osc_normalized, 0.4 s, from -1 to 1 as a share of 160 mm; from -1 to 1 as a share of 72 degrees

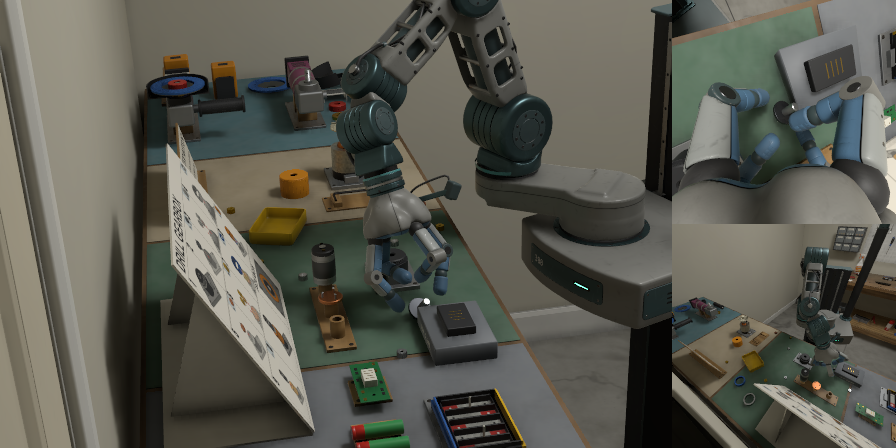R 438 33 37, -5 43 -90, 99 12 0, 58, tips 0 -39 158, 21 0 125, 0 39 157, -21 0 124. Base. Camera 1201 1320 838, -40 -82 -41, -88 46 -6

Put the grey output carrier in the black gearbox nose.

[-0.004, 0.024, -0.104, -0.002, 0.000, 0.005, 0.27, 0.000, 0.000, 0.000, 0.000, 0.000, 0.000, 0.000, 0.000, 0.000, 0.000, 0.000, 0.000, 0.000, 0.000, 0.000]
